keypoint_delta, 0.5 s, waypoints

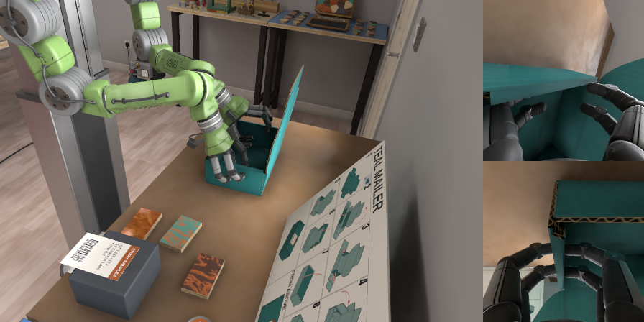R 28 549 708, 47 87 -13, 26 0 96, 4, tips 19 -13 132, 18 6 128, -18 6 127, -18 -15 134. L 91 539 894, 73 68 -9, 68 -74 -3, 52, tips 18 39 132, 18 -29 131, -18 -34 134, -18 34 134. Base. Camera 593, 4 58 82, 100 -6 0

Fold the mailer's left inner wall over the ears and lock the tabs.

R500501497502500504499500496t500516492i498474474m499475471r497527486 L501513505489512498509490499t500489502i500493505m500500500r500500500 B500500500
